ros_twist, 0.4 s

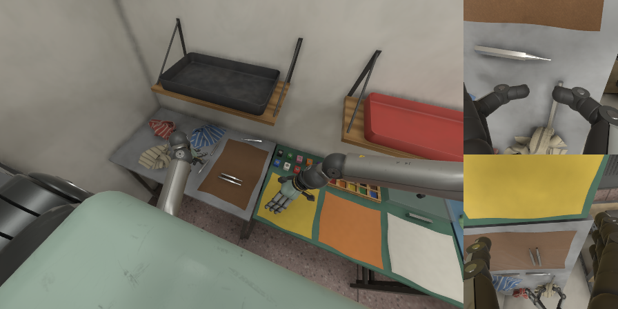R 462 -41 107, 0 34 -94, -100 0 0, 126, tips 0 -75 145, 23 74 147, 0 74 147, -23 74 147. L 454 388 62, 7 -1 -100, -100 7 -7, 26, tips 0 23 129, 23 -100 131, 0 -21 131, -23 -102 129. Base. Head 23 54. Camera 122 29 806, 53 22 -82, 39 -92 0

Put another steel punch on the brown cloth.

right_twist: {linear: {x: 0.000, y: 0.000, z: 0.000}, angular: {x: 0.00, y: 0.00, z: 0.00}}
right_gripper: {position: 0.126}
right_thumb: {thumb_x: 0.000, thumb_y: 0.000, thumb_z: 0.000}
right_index: {index_x: 0.000, index_y: 0.000, index_z: 0.000}
right_middle: {middle_x: 0.000, middle_y: 0.000, middle_z: 0.000}
right_ring: {ring_x: 0.000, ring_y: 0.000, ring_z: 0.000}
left_twist: {linear: {x: -0.044, y: 0.176, z: -0.015}, angular: {x: 0.00, y: 0.01, z: -0.06}}
left_gripper: {position: 0.026}
left_thumb: {thumb_x: 0.000, thumb_y: 0.000, thumb_z: 0.000}
left_index: {index_x: 0.000, index_y: 0.000, index_z: 0.000}
left_middle: {middle_x: 0.000, middle_y: 0.000, middle_z: 0.000}
left_ring: {ring_x: 0.000, ring_y: 0.000, ring_z: 0.000}
cmd_vel: {linear: {x: 0.000, y: 0.000}, angular: {z: 0.000}}
head: {pan: 0.00, tilt: 0.00}
